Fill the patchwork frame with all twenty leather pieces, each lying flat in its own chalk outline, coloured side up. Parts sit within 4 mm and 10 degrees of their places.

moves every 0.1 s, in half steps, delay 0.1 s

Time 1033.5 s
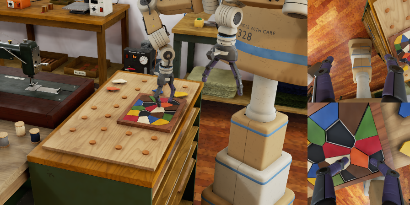C527 R518702650499600500570500572054t500465646i500536646e500604692 L563637556500600500429500571126t500575646i500426647e610560532

R524474533500474500500
R540476557500456500500
R553484575500440500500
R558496587500432500500
R557506589500430500500
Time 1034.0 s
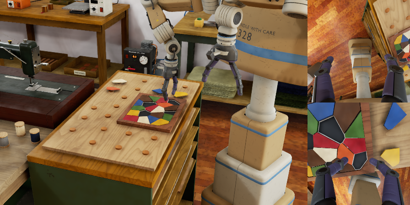C527 R525697661500600500545501590054t500465646i500535646e505600703 L563637556500600500429500571126t500575646i500426647e610560532

R551508583500434500500
R545508572500442500500
R536508550500458500500
R528508526500474500500
R516504509
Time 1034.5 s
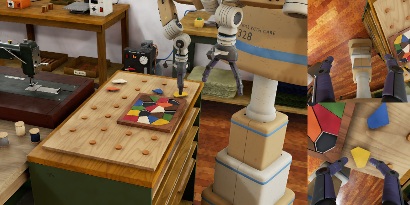C527 R537699681500600500493500600054t500465646i500535646e517592719 L563637556500600500429500571126t500575646i500426647e610560532

hold
hold
hold
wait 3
R504498498
hold
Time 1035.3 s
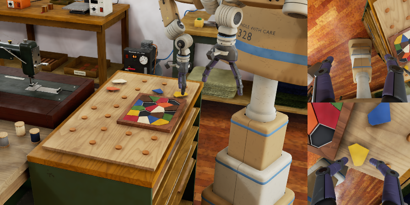C527 R539700682500600500489500599054t500465646i500535646e518592720 L563637556500600500429500571126t500575646i500426647e610560532

hold
R503498500
hold
R503500500i500499500
R503512500t500503500i500495500
R501522501t500500501i500500501
R501524501t500504500i500495500
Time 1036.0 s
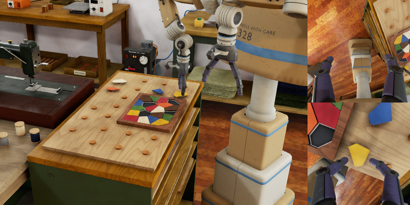C527 R539702682500600500489500599052t500465646i500534646e517593719 L563637556500600500429500571126t500575646i500426647e610560532

R503518500t500500501i500501500
R504510501t500500499i500500499
Rt500499500i500501500
hold
Rt500499500i500501501
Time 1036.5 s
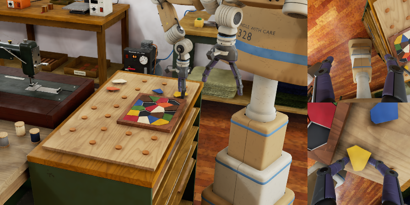C527 R539706682500600500488500599049t500467646i500532646e515596717 L563637556500600500429500571126t500575646i500426647e610560532

Rt500505500i500496501
hold
Ri500495500
Rt500505500i500495500
Rt500504500i500495500
hold
Rt500501500i500498500
R503500500
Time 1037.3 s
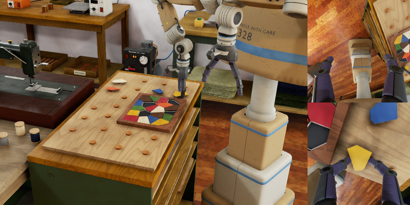C527 R539706682500600500488500599041t500473646i500531647e515596717 L563637556500600500429500571126t500575646i500426647e610560532

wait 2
R503490500
R500478497
R490470488499498499500
R474468475500496500500
R453468459500492500500
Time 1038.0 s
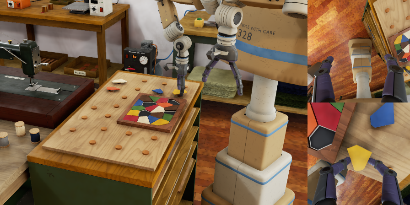C527 R536701679500600499487501599041t500473646i500531647e516593718 L563637556500600500429500571126t500575646i500426647e610560532

R435470447500490500500
R424478440500490500500
R420490436501490501500
R420496433501490501500
R421498435500490500500
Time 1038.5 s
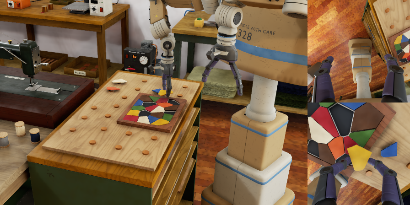C527 R518697665500600499479501598041t500473646i500531647e510596711 L563637556500600500429500571126t500575646i500426647e610560532

R430500443500492500500
R443504452501492501500
R459508465501494501500
R477508478e486504474
R493504490499498501500
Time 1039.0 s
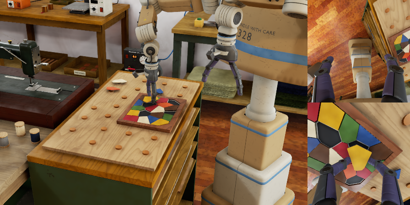C527 R502699652501600500472500596041t500473646i500531647e503601698 L563637556500600500429500571126t500575646i500426647e610560532

hold
hold
hold
hold
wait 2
R503496503
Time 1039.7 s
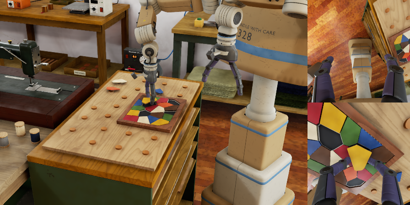C527 R502699651501600499472501596041t500473646i500531647e502601697 L563637556500600500429500571126t500575646i500426647e610560532

hold
hold
hold
R501502501
R501508501
R503508500
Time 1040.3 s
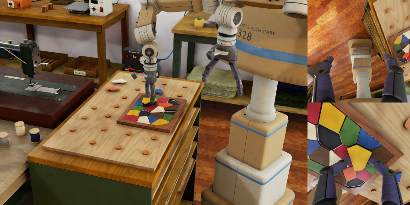C527 R501700652501600499472501596041t500473646i500531647e502601697 L563637556500600500429500571126t500575646i500426647e610560532

R503506500
R503502500
hold
hold
R504496498500502500500
hold
